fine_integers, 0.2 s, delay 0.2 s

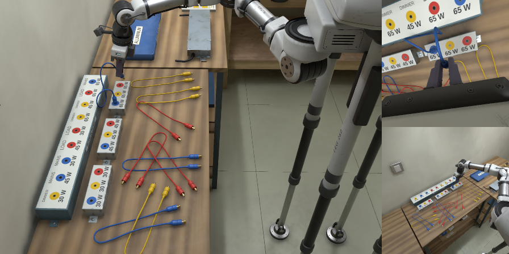R 818 -186 965, 18 4 -98, -3 -100 -5, 14. Base. Camera 516 976 1804, 3 -73 -69, -100 -4 -1
81808,-18601,96453,-30827,497,-2772,1366,0,0,0

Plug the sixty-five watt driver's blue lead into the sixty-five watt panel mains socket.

91469,-23351,95254,-29926,-84,-9041,0,-1,2,0
